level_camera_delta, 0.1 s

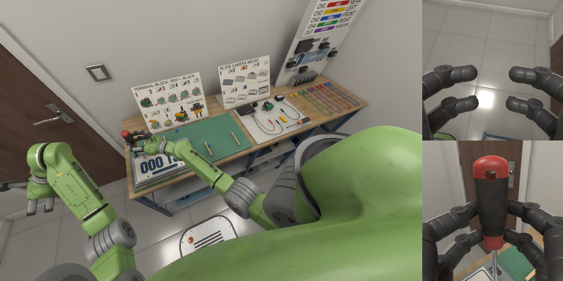R -367 543 368, -97 6 24, 24 1 97, 25, tips 18 -20 146, 18 21 147, -18 18 146, -18 -16 146. L -616 544 103, -60 71 -37, -52 0 85, 30, tips 18 23 130, 18 -23 131, -18 -23 130, -18 23 130. Base. Camera 760, 0 82 57, 100 0 0

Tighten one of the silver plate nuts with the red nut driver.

R500499499500519501485t499526488i500460478m500463478r500534482 L500500500500500500501t500500500i500500499m500500500r500500500
